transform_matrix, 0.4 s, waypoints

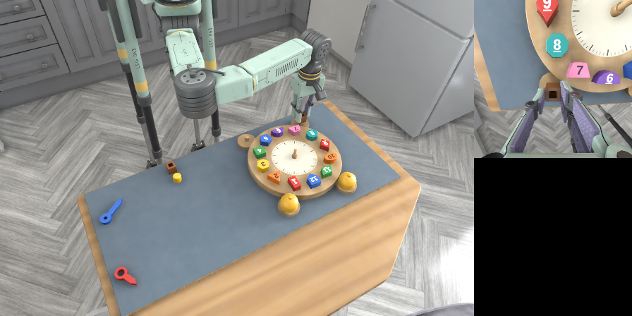R 540 263 67, -1 0 -100, -8 -100 0, 25. Base. Camera 1205 -324 838, -58 31 -75, 47 88 0
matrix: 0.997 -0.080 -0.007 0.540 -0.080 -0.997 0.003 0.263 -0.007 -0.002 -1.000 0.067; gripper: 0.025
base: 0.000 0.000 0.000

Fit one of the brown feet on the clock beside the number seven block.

matrix: 0.997 -0.080 -0.006 0.540 -0.080 -0.997 0.003 0.263 -0.006 -0.002 -1.000 0.056; gripper: 0.016
